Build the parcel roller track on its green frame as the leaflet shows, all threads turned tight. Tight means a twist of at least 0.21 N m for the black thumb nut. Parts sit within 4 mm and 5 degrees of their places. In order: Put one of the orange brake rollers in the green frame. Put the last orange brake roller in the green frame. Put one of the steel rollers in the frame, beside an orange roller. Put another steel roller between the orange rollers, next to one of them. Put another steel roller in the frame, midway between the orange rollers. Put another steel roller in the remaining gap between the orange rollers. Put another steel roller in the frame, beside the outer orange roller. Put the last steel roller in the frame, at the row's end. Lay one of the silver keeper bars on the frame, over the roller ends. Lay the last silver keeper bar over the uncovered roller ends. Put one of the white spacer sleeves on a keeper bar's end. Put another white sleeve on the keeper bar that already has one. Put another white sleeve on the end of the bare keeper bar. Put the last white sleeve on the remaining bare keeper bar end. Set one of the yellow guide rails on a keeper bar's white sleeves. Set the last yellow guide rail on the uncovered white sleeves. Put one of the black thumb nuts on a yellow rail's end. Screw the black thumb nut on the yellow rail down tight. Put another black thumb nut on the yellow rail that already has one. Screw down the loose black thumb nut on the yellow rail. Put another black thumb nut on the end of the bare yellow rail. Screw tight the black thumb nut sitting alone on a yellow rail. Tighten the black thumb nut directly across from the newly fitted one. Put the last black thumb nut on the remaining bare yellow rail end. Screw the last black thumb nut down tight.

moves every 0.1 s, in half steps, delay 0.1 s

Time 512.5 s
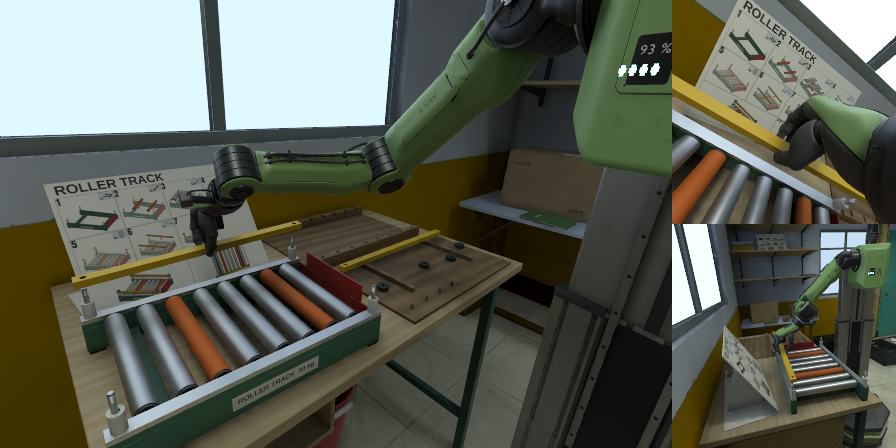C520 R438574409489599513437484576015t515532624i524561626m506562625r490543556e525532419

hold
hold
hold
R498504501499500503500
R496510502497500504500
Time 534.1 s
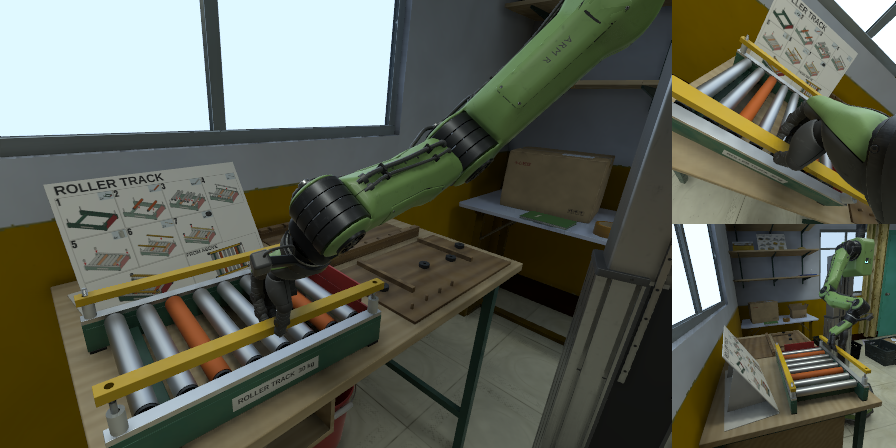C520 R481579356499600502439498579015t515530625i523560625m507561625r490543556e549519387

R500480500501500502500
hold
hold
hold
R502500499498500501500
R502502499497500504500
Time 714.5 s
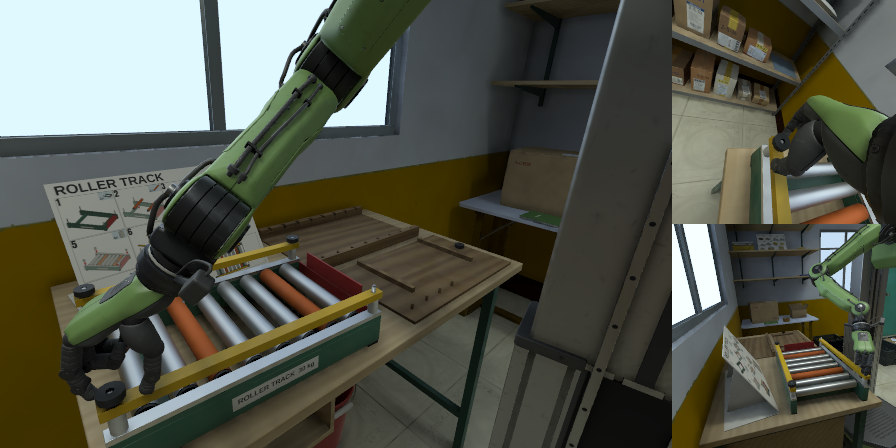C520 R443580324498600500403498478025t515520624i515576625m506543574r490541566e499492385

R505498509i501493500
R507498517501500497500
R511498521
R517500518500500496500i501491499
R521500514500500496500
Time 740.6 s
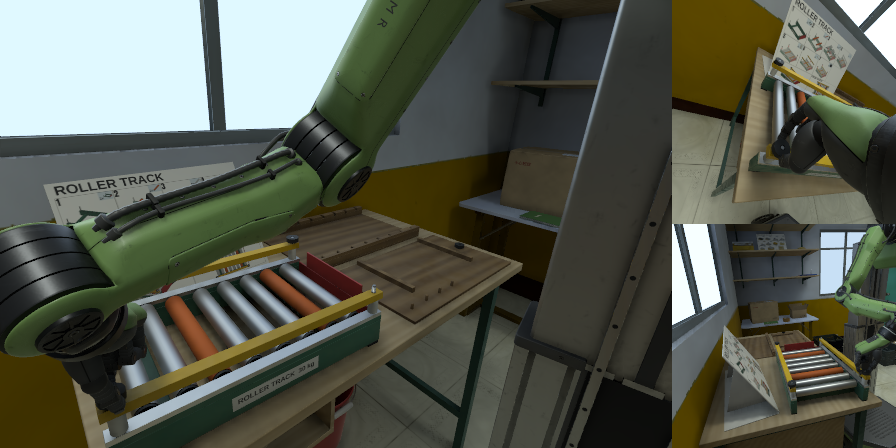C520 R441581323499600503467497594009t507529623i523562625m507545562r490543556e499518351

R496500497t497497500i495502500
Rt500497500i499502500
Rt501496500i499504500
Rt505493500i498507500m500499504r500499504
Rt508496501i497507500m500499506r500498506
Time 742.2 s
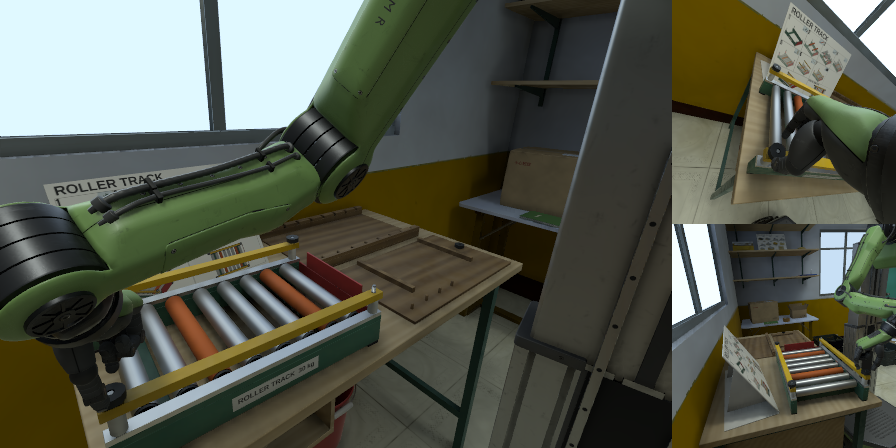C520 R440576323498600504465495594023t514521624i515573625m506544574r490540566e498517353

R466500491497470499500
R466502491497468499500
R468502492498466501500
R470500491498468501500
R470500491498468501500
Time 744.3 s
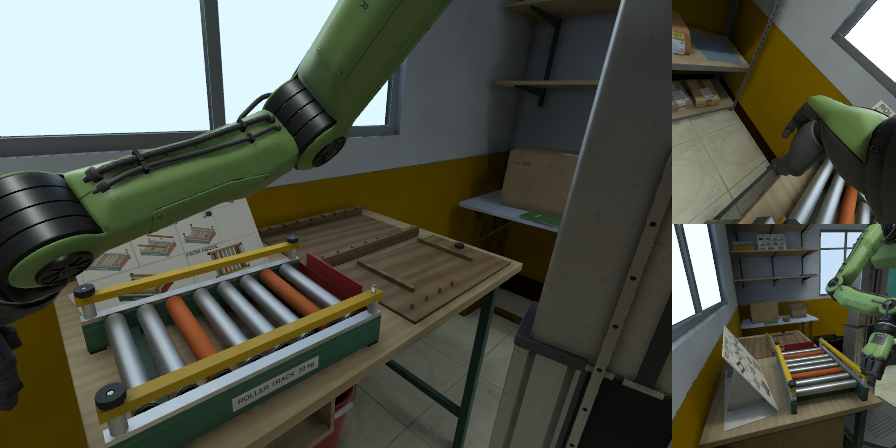C520 R416573315492600503406491533024t514520624i515574625m506544574r490540566e491509361

R496502497 B529499459
B536498449
R498502501 B543498440
B547497433
R498500501500500500500 B551497427
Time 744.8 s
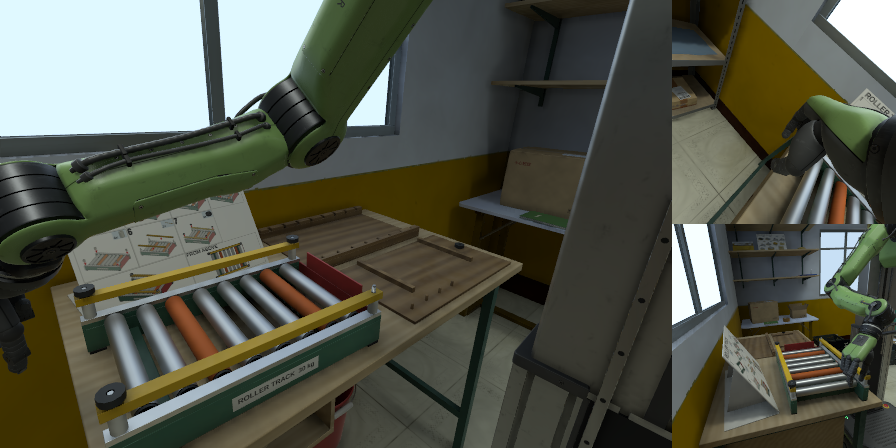C520 R408573330492600504413491548024t514520624i515574625m506544574r490540566e490509362

B553496425
B553496425
R500502500 B552496427
B549497432
B544497438
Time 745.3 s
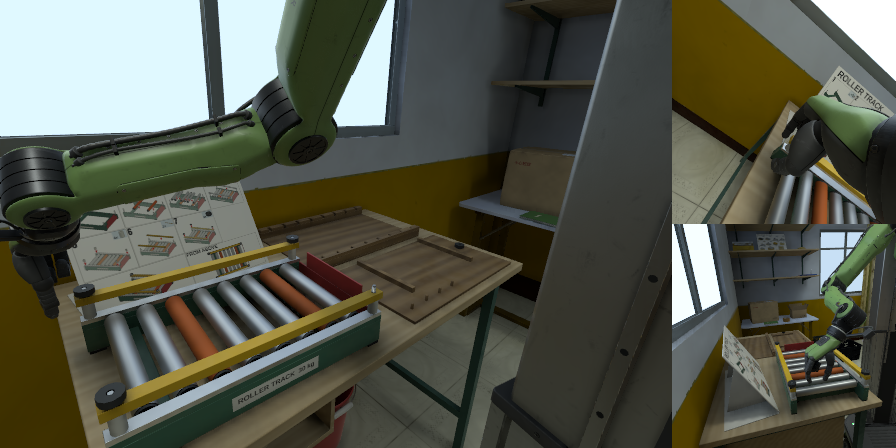C520 R399573358494600506430491571024t514520624i515574625m506544574r490540566e487509366

B539498445
B532498456
B523499467
R502498499 B514499480
B506499492
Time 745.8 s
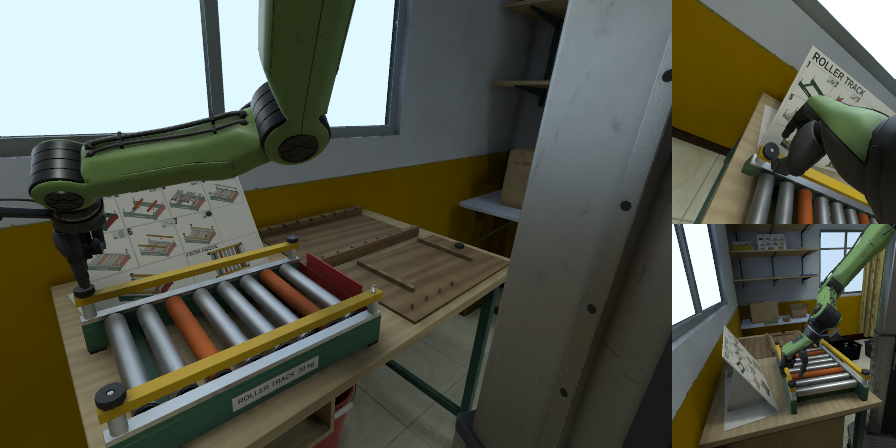C520 R398573377495600507445491583024t514520624i515574625m506544574r490540566e486509368

R502496499
hold
hold
hold
hold
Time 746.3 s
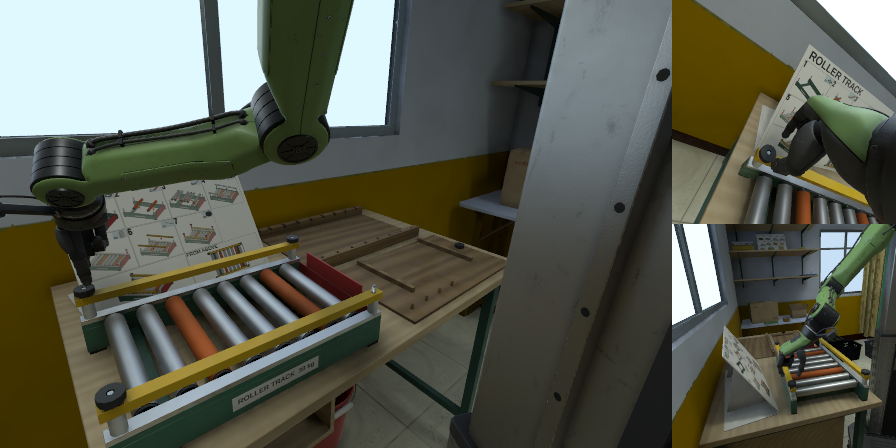C520 R398573378495600507446491584024t514520624i515574625m506544574r490540566e485509368

R497514495497500499500 B500500500
R495530491494500497500
R496534493
R497530499496500497500
R500520500
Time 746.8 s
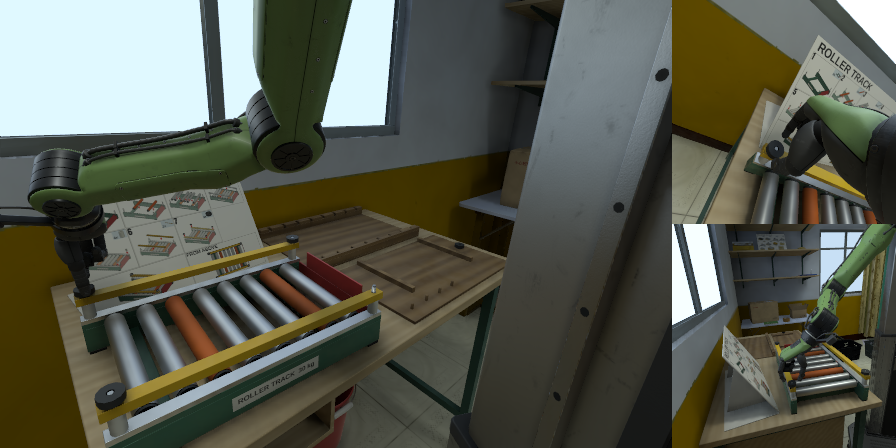C520 R397578377497600504446495584024t514520624i515574625m506544574r490540566e484512364

hold
R500498500
Rt501503500i500497500
Rt501507499i501494499m500500499
Rt501502500i500498500m500499500
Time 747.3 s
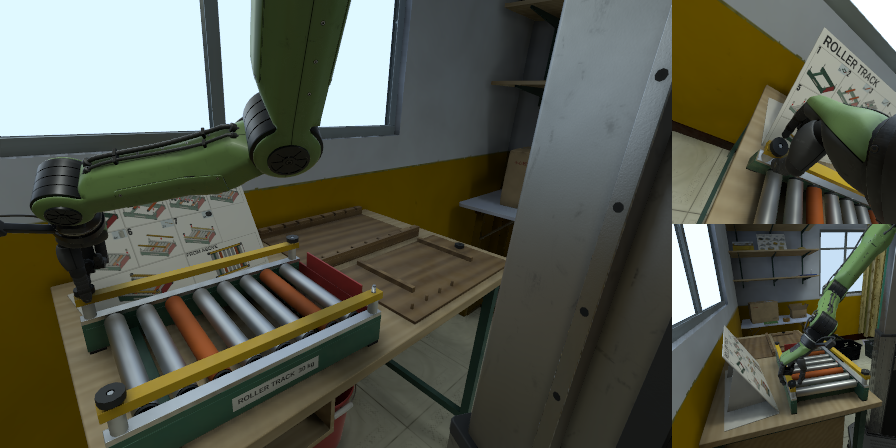C520 R397580377498600503446496584023t515521624i515573625m506544574r490540566e484513363

R500500500t500507499i500494499m500500499
Rt501513497i501487497m500500497r500500497
Rt502524493i503477493m500500497
Rt504533487i505470487m500500497r500500497
Rm500500497r500500497
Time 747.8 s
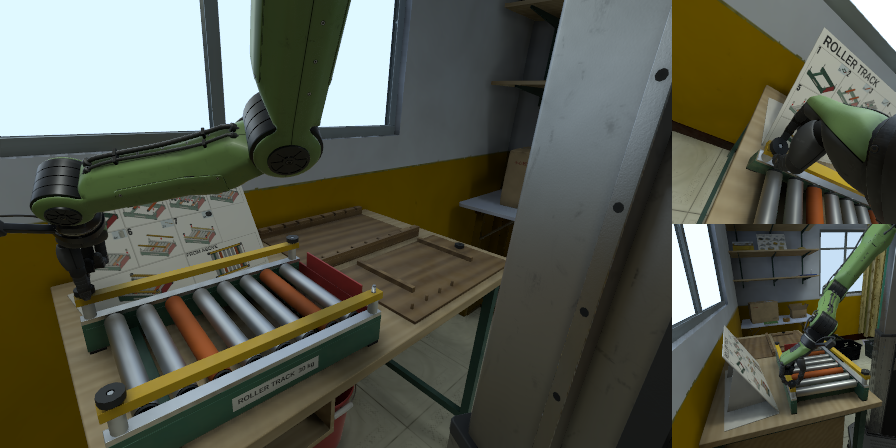C520 R397580377498600503446496584012t515527624i516565624m506543571r490541563e484513363

R499500498500502500500t504534486i505470487m500500497
R497498499497512499500m500500497r500500497
R497498499496524497500t505530489i505473489m500500497r500501497
R496500500496530497500t506531487i505471487m500500497
R497500499495534498500t508534486i506470487m500500497r500501498
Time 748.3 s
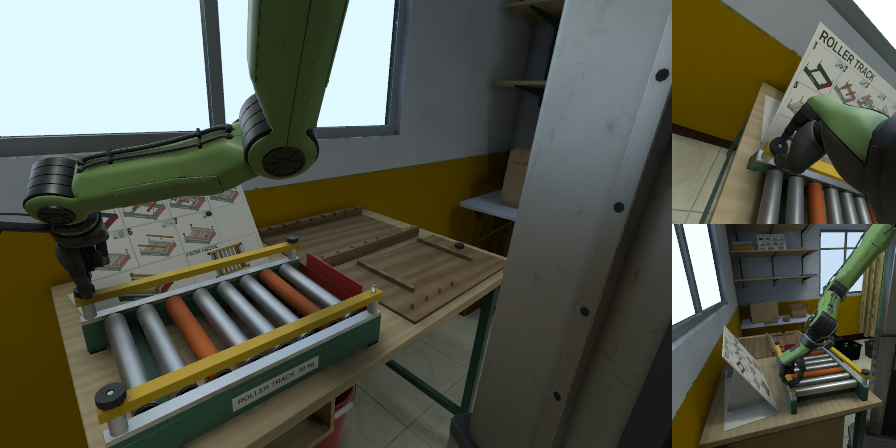C520 R397580377499600502453498588011t512528623i515564624m507544566r490541559e482513362

R498500501495534498500m500501498r500501498
R499500503496534497500
R501500502496536497500
R500500500496536497500t512535485i505472487m500501499r500501499
R500500500497536499500
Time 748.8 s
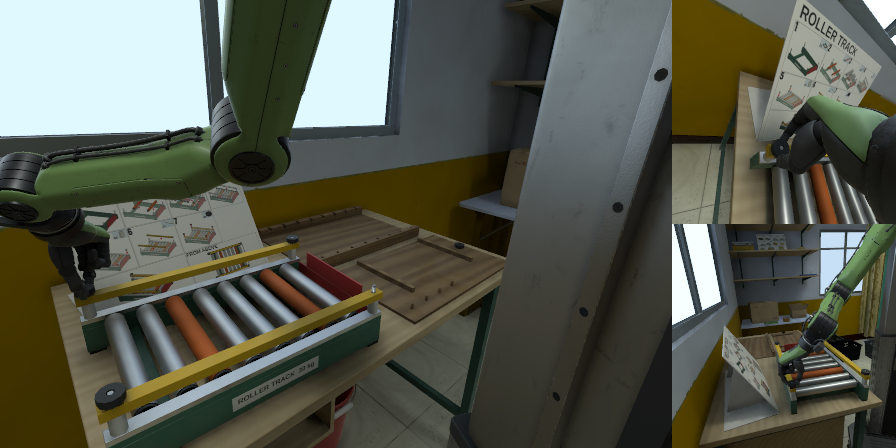C520 R397580377500600498483502599011t508528623i516563624m507544563r490542556e474515357

R500500500497536499500t516535485
R502498499497536499500
R502498499498536501500t519535485i503474488
R502498499500534500500
R501498497499534498500t522535485
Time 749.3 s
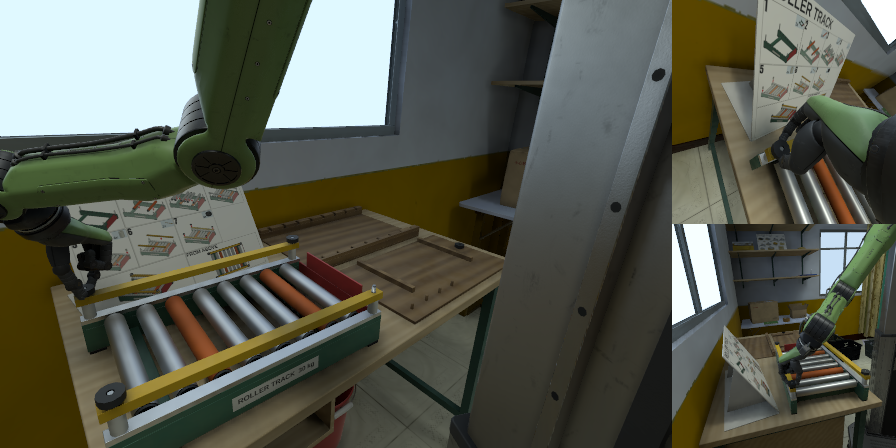C520 R397581377499600496516504599010t504528623i518561623m507545563r490543555e466514353

R501498497499532498500
R501498497500528500500t524536484i504475489
hold
R494496501501506502500t522535484i504477490
hold
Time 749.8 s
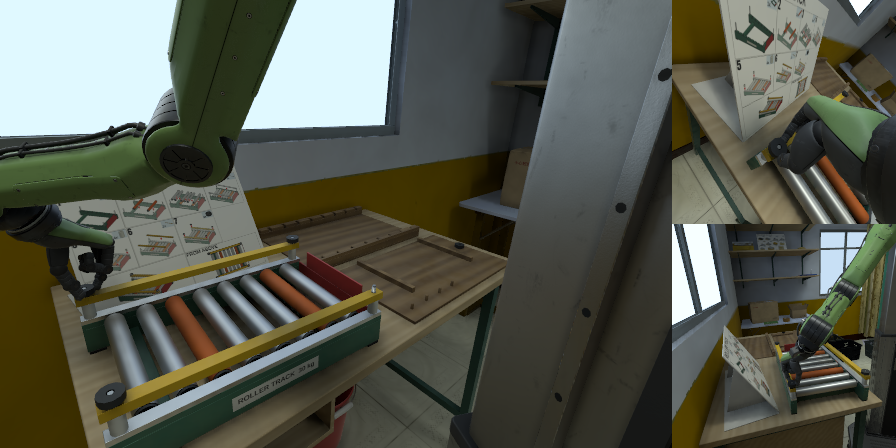C520 R398581377499600496539504592008t510530623i516561623m507545562r490543555e461513349

Rt517533485i503476489
R493504504500500500500t505532487i497474488
hold
hold
hold
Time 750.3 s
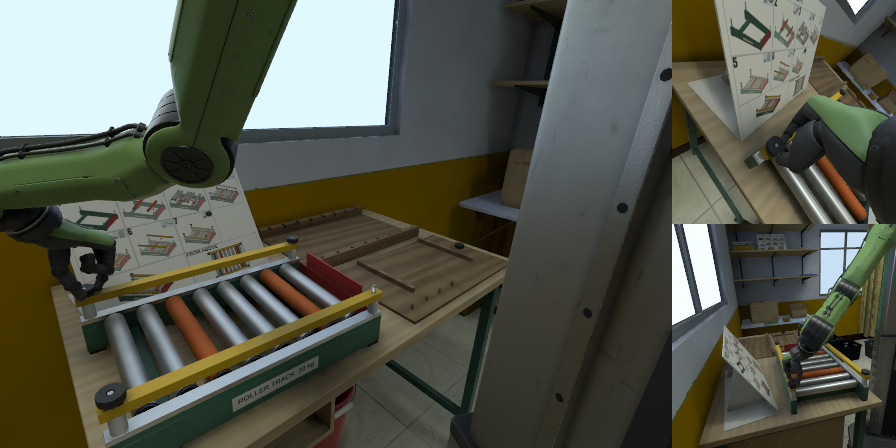C520 R399581376500600496540503592007t510531623i516560623m507545562r490543555e461513349

hold
Ri505474487
hold
R498502501500500500500
hold
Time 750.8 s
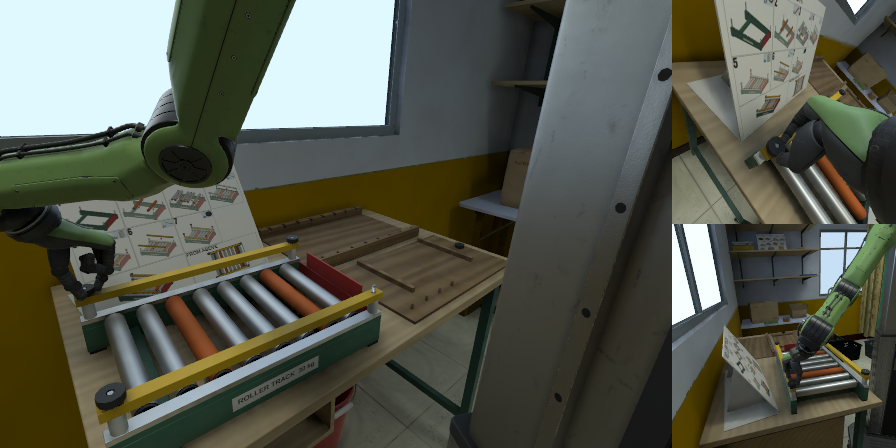C520 R399581376500600496541503591007t510531623i516560623m507545562r490543555e461513349

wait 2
Rt505521493i503483493
Rt501505499i501496499
Rt500499500i500501500
Rt500498500i500502500
Rt501497500i500503500
Rt501495500i499505501m500500501r500499501
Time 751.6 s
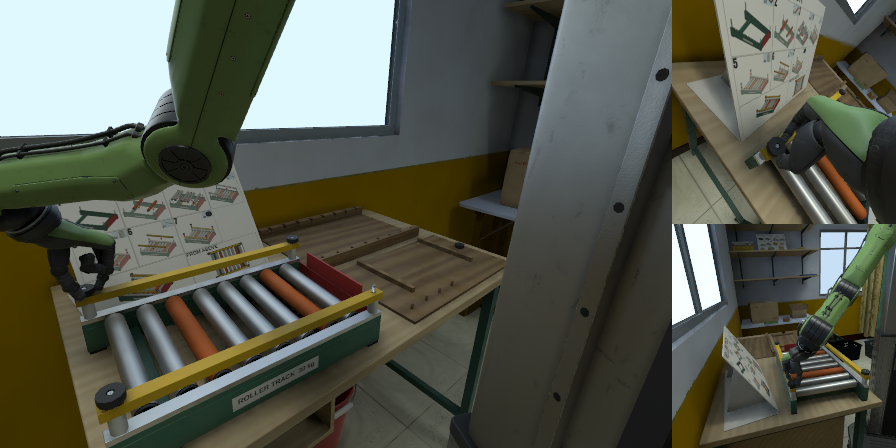C520 R399581376500600496541503591011t509528623i516562623m507545562r490543555e460513349

Rt504494500i500507501m500499505r500498505
Rt504496501i499508502m500498507r500498507
Rt503499501i499508502m500498508r500498506
Ri499508502m500500506r500499505
Rt501501500i499507501r500500504
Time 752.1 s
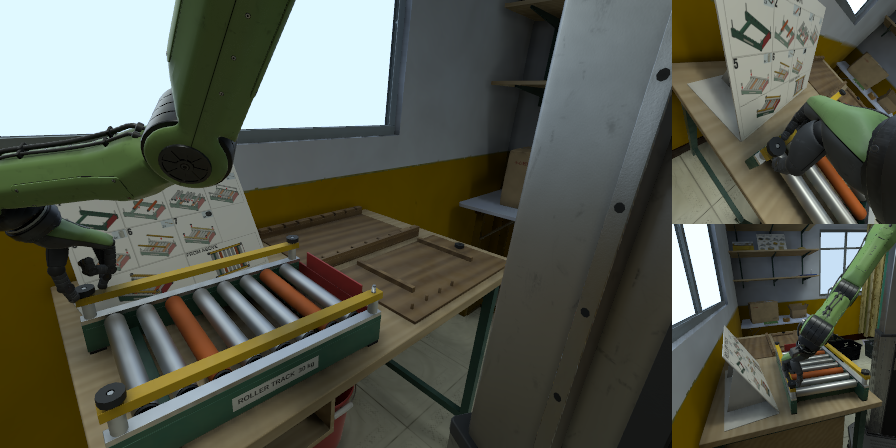C520 R399581376500600496540503591019t514522624i515570625m507543571r490540563e461513349

Ri499507500m500500502
Rm500500502r500500501
R500500500i500504500
R499486498503500501500
R499470498502500499500t500495500i500504500
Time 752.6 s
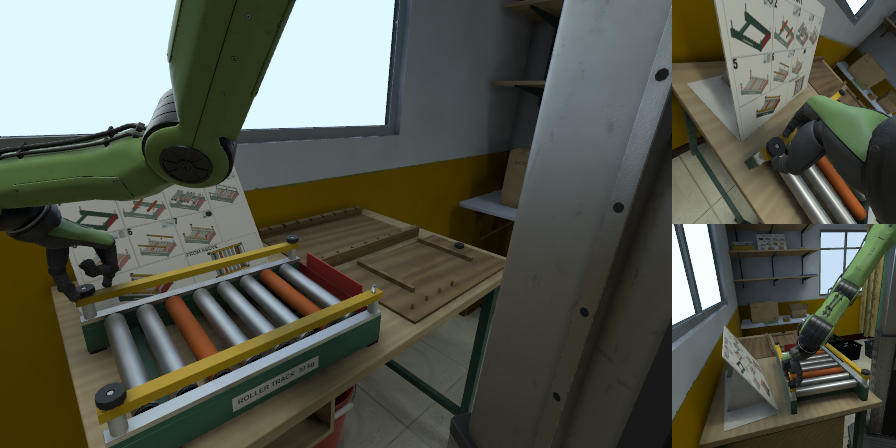C520 R399580376500600497540503591022t514523624i515576625m507543574r490540566e461513349

R501464497504500498500i501500500
R500466500504500498500i500498500
R500480500
Rt501500500
hold
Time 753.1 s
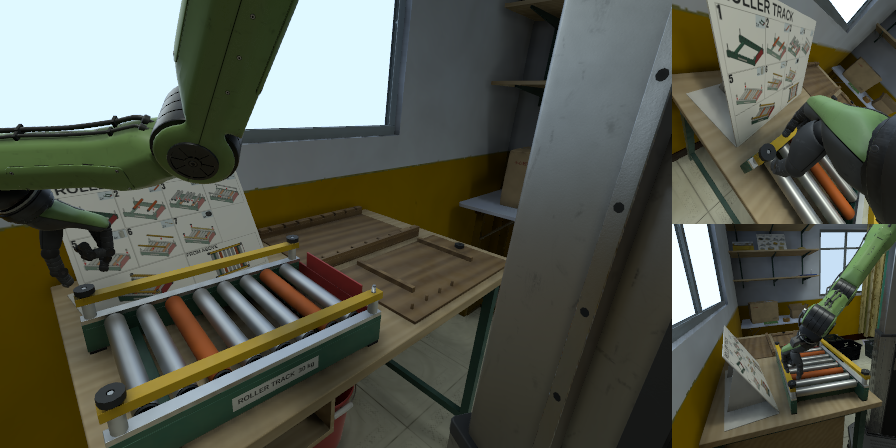C520 R399573376501600499540500591026t515518624i515576625m507543574r490540566e462513351

hold
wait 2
B497500503
B491500509
B482500516
B473499523
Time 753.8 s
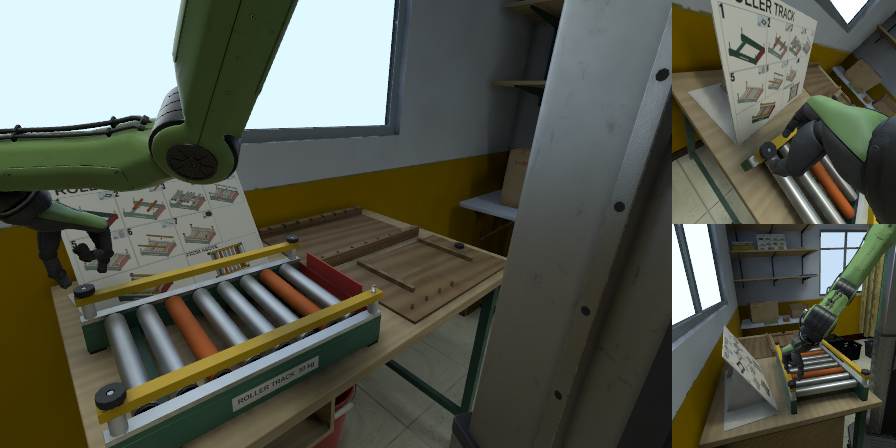C520 R399573375501600499539500592026t515518624i515576625m507543574r490540566e462513351

B464499530
B457499536
B450498542
R502500499 B444498549
B440497552
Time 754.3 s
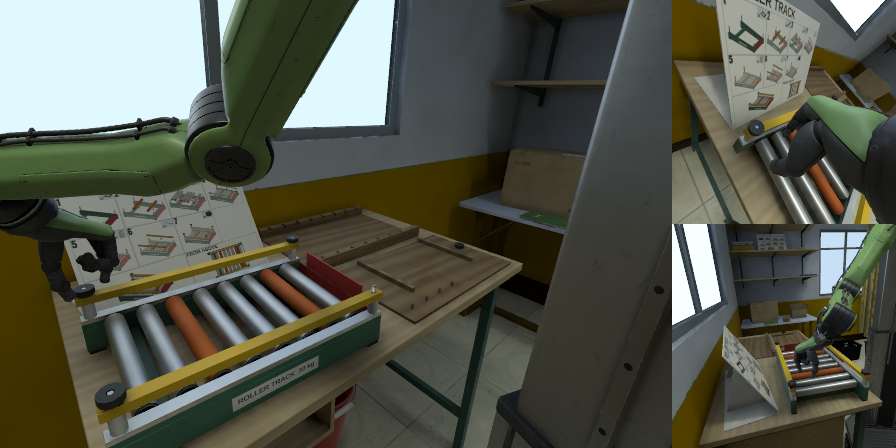C520 R407573365501600499528500596026t515518624i515575625m507543574r490540566e473513349

R502498499 B436497557
B432496559
B431496560
B430496560
B431496559
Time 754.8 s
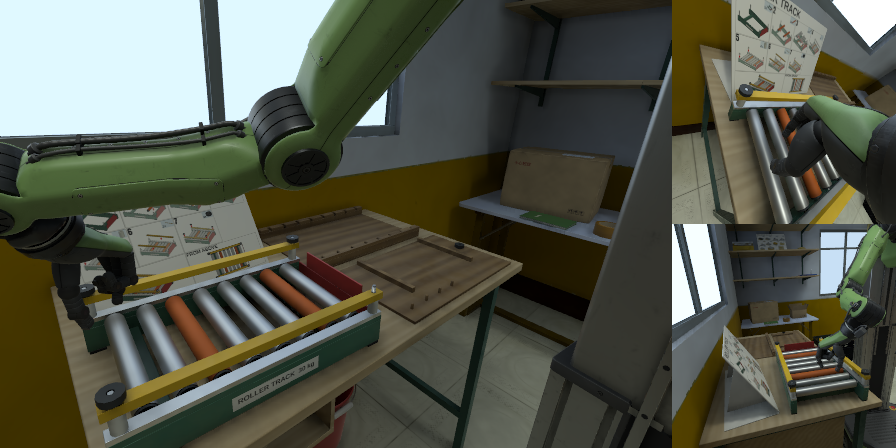C520 R424573350501600499506501600026t515518624i515575625m507543574r490540566e491513349

B433496558
B436496555
R497502499 B439497552
B444497547
B450497543
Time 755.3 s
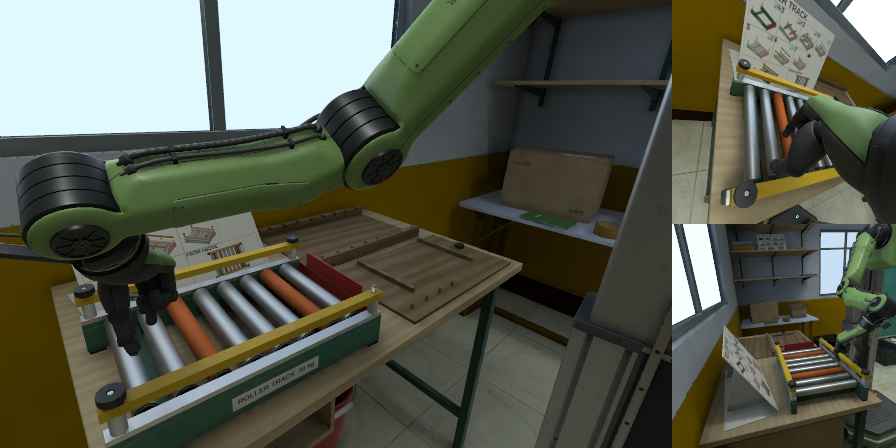C520 R444573339501600500484501599026t515518624i515575625m507543574r490540566e510513353

B457498537
B464498529
B472499523
R497502499 B480499516
R498502501 B489499509
